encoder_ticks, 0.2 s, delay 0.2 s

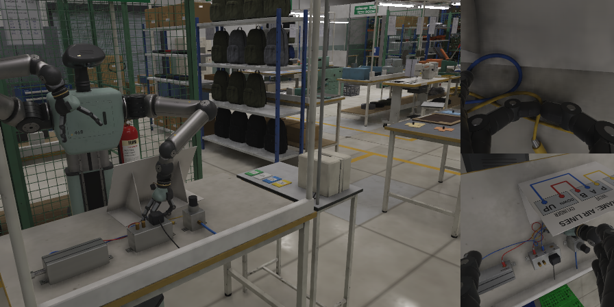R joints 138 47 -83 140 -60 47 118, 288 -62 420, 0 35 -94, 0 94 35, 126, tips 0 -75 145, 23 74 147, 0 74 147, -23 74 147. L joints 90 49 -119 120 -58 -9 75, 398 203 8, -3 -13 -99, -15 98 -12, 0, tips 0 12 129, 23 -78 145, 0 -3 131, -23 -89 140. Torso joints 740. Base. Camera 1862 -260 754, -84 47 -29, 49 87 -2
3620,2581,1099,3639,1362,2585,3393,126,0,-75,145,23,74,147,0,74,147,-23,74,147,3077,2605,689,3412,1389,1940,2903,0,0,12,129,23,-78,145,0,-3,131,-23,-89,140,740,0,0,2048

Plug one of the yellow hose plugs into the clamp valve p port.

3620,2581,1099,3639,1362,2585,3393,126,0,-75,145,23,74,147,0,74,147,-23,74,147,3077,2606,689,3412,1390,1940,2902,0,0,3,123,23,-78,145,0,11,121,-23,-89,140,740,0,0,2048
